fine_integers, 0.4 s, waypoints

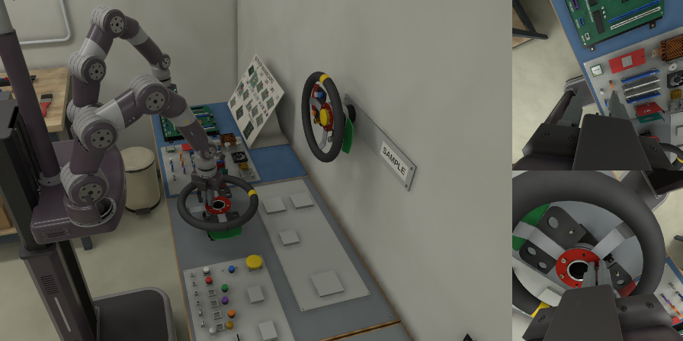R 412 -76 966, 0 1 -100, -83 56 0, 7. L 333 393 1063, 1 0 -100, 87 -50 1, 46. Base. Camera 247 -1178 1951, 23 76 -61, 96 -28 2
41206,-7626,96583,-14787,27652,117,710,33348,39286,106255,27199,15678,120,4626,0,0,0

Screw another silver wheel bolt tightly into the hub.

41254,-7638,96604,-26065,17338,-52,2210,33301,39245,106283,27193,15710,113,4626,19,-18,-1
